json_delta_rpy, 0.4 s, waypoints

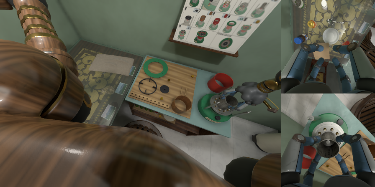R 524 -465 961, 1 0 -100, 11 99 0, 78, tips 0 -47 179, 48 0 179, 0 50 179, -49 0 179. L -7 732 1211, 0 0 -100, 88 -47 0, 50, tips 0 35 179, 35 0 178, 0 -35 178, -35 0 178. Base. Camera 90 23 1554, 39 16 -91, 37 -93 0

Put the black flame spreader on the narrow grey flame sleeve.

{"right": {"position": {"x": -0.2, "y": 0.2, "z": -0.2}, "grip": 0.49, "thumb": {"thumb_x": 0.0, "thumb_y": -10.3, "thumb_z": 0.0}, "index": {"index_x": 9.3, "index_y": 0.0, "index_z": 0.0}, "middle": {"middle_x": 0.0, "middle_y": 8.2, "middle_z": 0.0}, "ring": {"ring_x": -8.6, "ring_y": 0.0, "ring_z": 0.0}}, "left": {"position": {"x": -0.1, "y": -0.1, "z": 0.2}, "index": {"index_x": 0.4, "index_y": 0.0, "index_z": 0.1}, "middle": {"middle_x": 0.0, "middle_y": -0.3, "middle_z": 0.1}, "ring": {"ring_x": -0.3, "ring_y": 0.0, "ring_z": 0.1}}}
